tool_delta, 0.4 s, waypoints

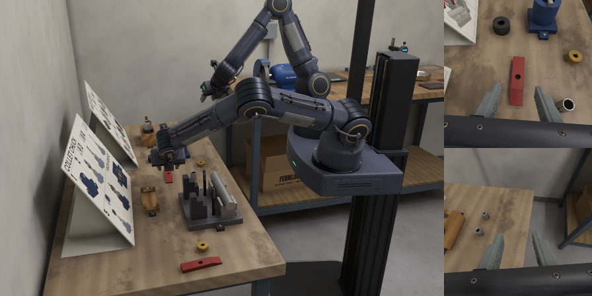R -62 497 1672, -35 68 64, 88 0 48, 42. L -192 627 1271, -12 71 69, 98 0 18, 50. Base. Camera 1542, 0 40 92, 100 0 0

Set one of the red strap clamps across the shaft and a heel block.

R500500500 L501500567501501500500 B500500500
